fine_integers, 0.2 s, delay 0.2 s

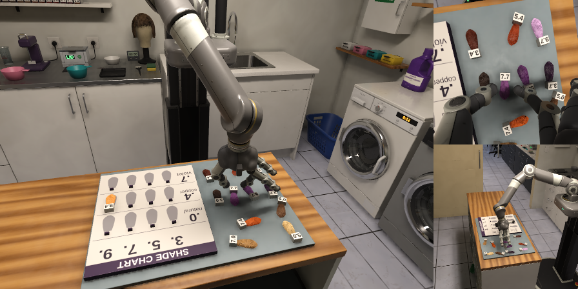R 618 35 74, -23 10 -97, 24 97 4, 33, tips 0 -29 176, 30 125 157, 0 27 178, -30 125 157. Base. Camera 1218 -208 617, -81 24 -53, 26 97 4
61850,3482,7408,-3493,-28751,-1072,3276,0,-2937,17606,3034,12459,15686,0,2669,17826,-3034,12462,15683,0,0,0

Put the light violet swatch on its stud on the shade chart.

61851,3678,6792,-3117,-28871,-1051,3298,0,-2948,17628,3034,12453,15692,0,2615,17815,-3034,12454,15692,1,0,0
